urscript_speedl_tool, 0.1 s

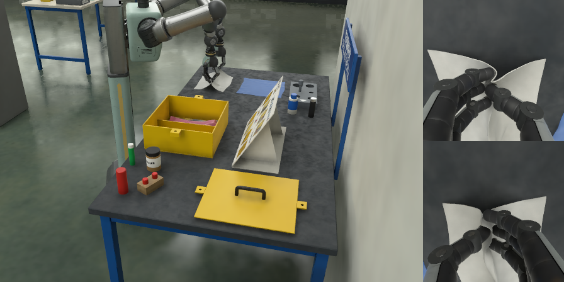R 0 850 2243, -1 100 -1, -97 -1 25, 1, tips 0 -13 143, 23 -4 145, 0 5 146, -23 -2 145. L 52 849 2431, 0 100 0, 97 0 -25, 0, tips 0 -2 143, 23 -8 146, 0 -19 146, -23 -8 145. Base. Camera 912, 0 49 87, 100 -1 0

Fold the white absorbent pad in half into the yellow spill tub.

speedl(in_tool([0.000, 0.000, -0.027, 0.00, 0.00, 0.00]), a=5) # right
rq_move(255) # right
set_thumb([0.000, 0.000, 0.000]) # right
set_index([0.000, 0.000, 0.000]) # right
set_middle([0.000, 0.000, 0.000]) # right
set_ring([0.000, 0.000, 0.000]) # right
speedl(in_tool([-0.002, -0.004, -0.027, 0.00, 0.00, 0.00]), a=5) # left
rq_move(255) # left
set_thumb([0.000, 0.000, 0.000]) # left
set_index([0.000, 0.000, 0.000]) # left
set_middle([0.000, 0.000, 0.000]) # left
set_ring([0.000, 0.000, 0.000]) # left
set_base([0.000, 0.000, 0.00])
